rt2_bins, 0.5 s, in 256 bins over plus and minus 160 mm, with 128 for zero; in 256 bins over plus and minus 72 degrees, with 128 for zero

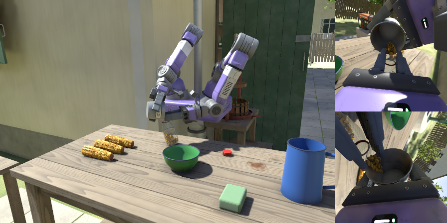R 549 30 964, 77 10 -63, 50 53 69, 81. L 493 57 939, 63 -77 -9, -77 -64 0, 29. Camera 1402 572 1252, -84 -47 -27, -48 88 -4

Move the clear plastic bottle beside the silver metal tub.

0 124 123 128 91 164 114 60 128 128 128 128 128 128 188
